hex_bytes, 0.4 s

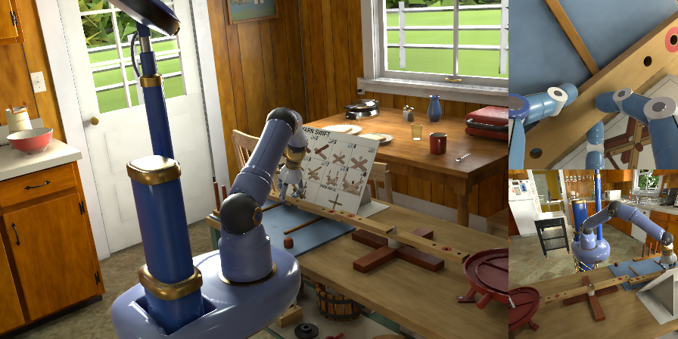R 39 769 1958, -23 92 31, 43 -19 88, 26, tips 0 -25 146, 10 6 141, -22 15 146. Base. Camera 1617, -3 31 95, 99 11 0

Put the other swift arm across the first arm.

9F89157BA800800800EB37F38027FA8218168107E67D97FB800800800
